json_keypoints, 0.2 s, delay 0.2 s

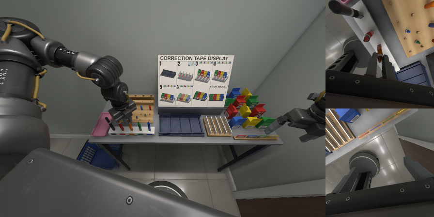R 445 -385 210, 0 0 -100, 0 -100 0, 110. L 382 280 123, 0 0 -100, 88 -47 0, 13. Camera 125 21 597, 63 18 -76, 27 -96 0
{"right": {"points": [445.1, -385.3, 330.3, 445.2, -320.3, 210.3, 445.1, -450.3, 210.4]}, "left": {"points": [382.3, 280.2, 242.7, 396.5, 272.4, 122.6, 367.7, 287.8, 122.7]}}

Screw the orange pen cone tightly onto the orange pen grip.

{"right": {"points": [445.2, -385.1, 330.3, 445.2, -320.2, 210.3, 445.1, -450.2, 210.4]}, "left": {"points": [382.5, 280.2, 242.5, 389.2, 272.9, 122.5, 375.4, 287.3, 122.5]}}
